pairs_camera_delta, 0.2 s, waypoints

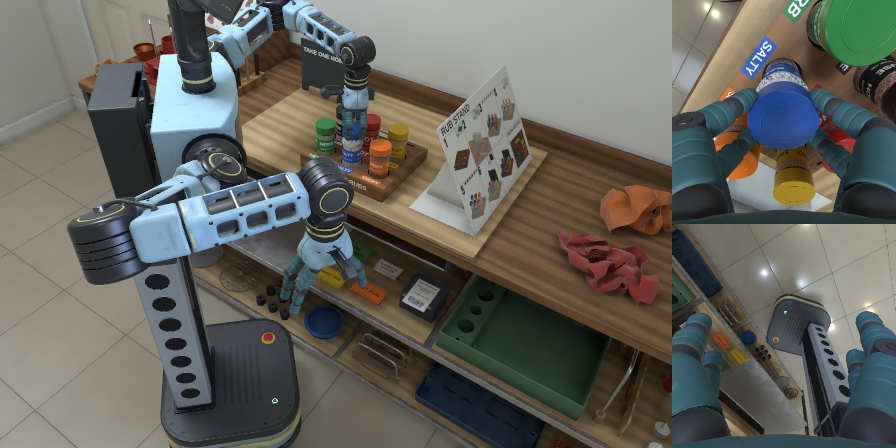R -20 109 940, -2 74 67, -88 31 -36, 112, tips 19 -66 131, 19 66 131, -19 66 131, -19 -66 131. L 47 -256 1474, -3 73 68, -10 -68 73, 38, tips 19 27 130, 19 -28 130, -19 -28 131, -19 27 130. Base. Camera 966, 2 -74 -67

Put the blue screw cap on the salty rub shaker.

R: position x=+0 y=+0 z=+0 rotation rx=-0.1 ry=+0.0 rz=+0.0 thumb thumb_x=+0 thumb_y=+0 thumb_z=+0 index index_x=+0 index_y=+0 index_z=+0 middle middle_x=+0 middle_y=+0 middle_z=+0 ring ring_x=+0 ring_y=+0 ring_z=+0 | L: position x=-1 y=+11 z=+8 grip=-15 thumb thumb_x=-1 thumb_y=-26 thumb_z=-9 index index_x=+2 index_y=+42 index_z=-22 middle middle_x=+2 middle_y=+43 middle_z=-23 ring ring_x=+2 ring_y=-41 ring_z=-21 | base forward=+0 left=+0 turn_left=+0.0
